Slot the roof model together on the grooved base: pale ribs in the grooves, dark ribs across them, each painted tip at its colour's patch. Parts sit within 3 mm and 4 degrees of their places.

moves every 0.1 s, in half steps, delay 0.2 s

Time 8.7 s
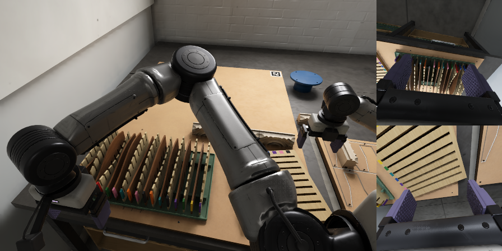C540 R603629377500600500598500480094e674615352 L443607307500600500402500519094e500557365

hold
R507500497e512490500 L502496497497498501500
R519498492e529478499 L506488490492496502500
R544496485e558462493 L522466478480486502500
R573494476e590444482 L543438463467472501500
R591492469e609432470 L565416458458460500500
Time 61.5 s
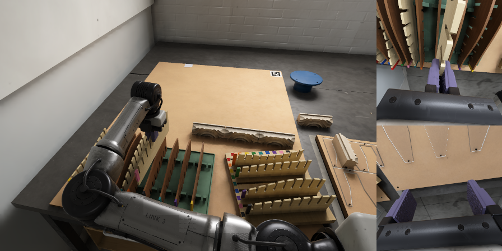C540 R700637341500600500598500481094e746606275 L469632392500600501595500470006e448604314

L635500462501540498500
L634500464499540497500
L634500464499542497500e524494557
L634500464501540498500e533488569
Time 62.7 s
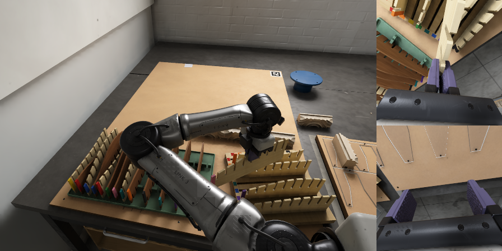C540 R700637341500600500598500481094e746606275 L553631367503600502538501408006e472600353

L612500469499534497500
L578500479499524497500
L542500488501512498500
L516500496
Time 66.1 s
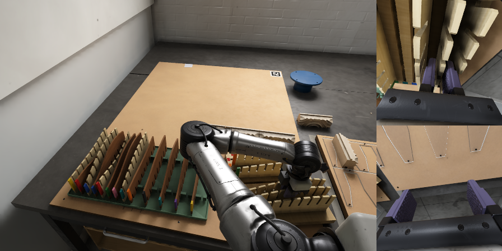C540 R700637341500600500598500481094e746606275 L584666358500600500506500400020e504617373

hold
hold
hold
L500484500
L500466500
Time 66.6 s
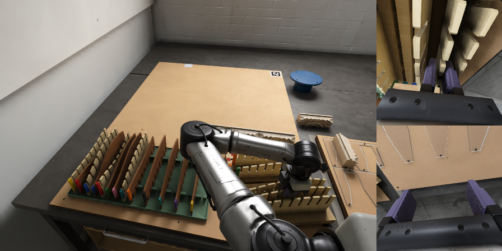C540 R700637341500600500598500481094e746606275 L584666358500600500506500400015e504617373

L499440502
L493428503500498500500
L472446509500492500500
L444476515500486500500
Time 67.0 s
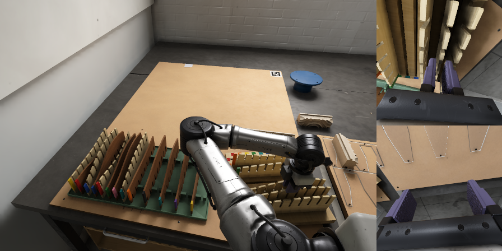C540 R700637341500600500598500481094e746606275 L584657358500600500506500400015e504614374

L412494522500476500500e408492452
L387500528500470500500e383490430
L375502532500466500500
L373502533499466502500
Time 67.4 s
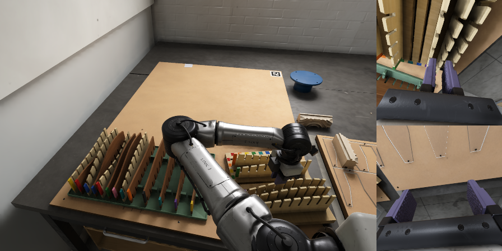C540 R700637341500600500598500481094e746606275 L571652362500600500519500402015e492609368

L374500534499466502500
L373500536500466500500
L372500535502466501500
L373500533502466501500
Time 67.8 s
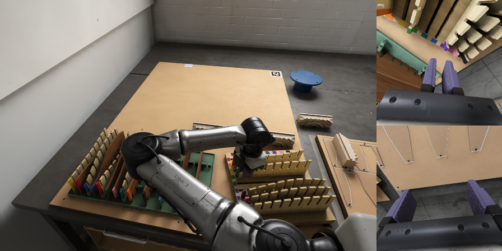C540 R700637341500600500598500481094e746606275 L544652369500600499543499410015e468608349

L374500534499466502500
L373500536499466502500
L373500536502466501500
L372500535502466501500
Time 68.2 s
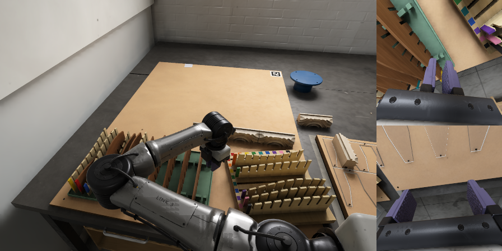C540 R700637341500600500598500481094e746606275 L517652377500600499564499423015e454608328

L372500535500466500500
L374500534500466500500
L376500535502466501500
L375500537501466503500
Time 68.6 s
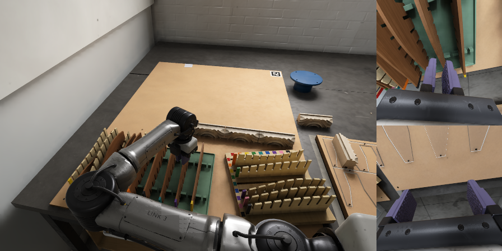C540 R700637341500600500598500481094e746606275 L490652384501600499581499442015e449607315

L375504537501466503500
L375508537500466500500
L384512533500468500500
L398518530502472501500
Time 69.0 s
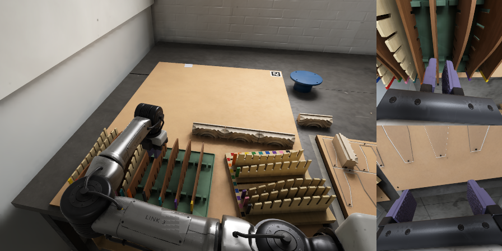C540 R700637341500600500598500481094e746606275 L463653392500600500593500464015e447606312

L431516522501482503500
L464512513501490503500
L489506510
hold
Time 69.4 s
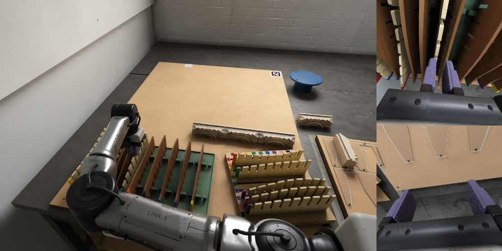C540 R700637341500600500598500481094e746606275 L444655397500600500598499481015e448607315

L502500501
hold
hold
L502506501
L502512501
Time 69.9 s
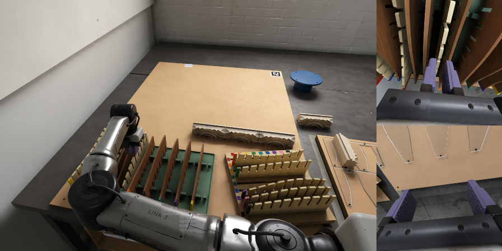C540 R700637341500600500598500481094e746606275 L443656397500600500598500481015e449608316

L500524500
L500534500
L500540500
L500538500
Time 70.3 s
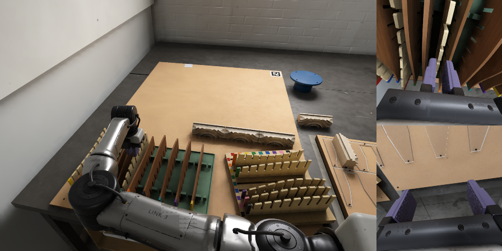C540 R700637341500600500598500481094e746606275 L444658398500600500598500481015e449608316

L500528500
L500516500
L500508500
hold
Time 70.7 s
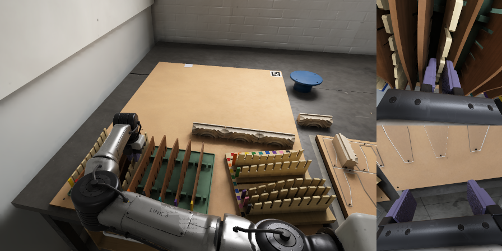C540 R700637341500600500598500481094e746606275 L444666397500600500598500481015e449609317

hold
L500498500500500500485
hold
hold
hold
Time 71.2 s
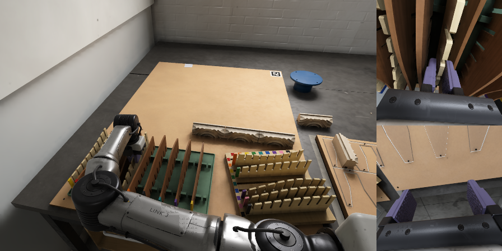C540 R700637341500600500598500481094e746606275 L444667397500600500598500481015e449609317

hold
hold
hold
hold
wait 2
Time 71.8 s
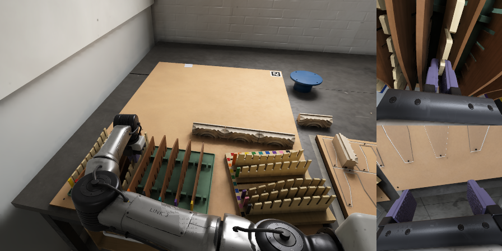C540 R700637341500600500598500481094e746606275 L444667397500600500598500481006e449609317

hold
L500488500
L500470500
L499436502
L499408502
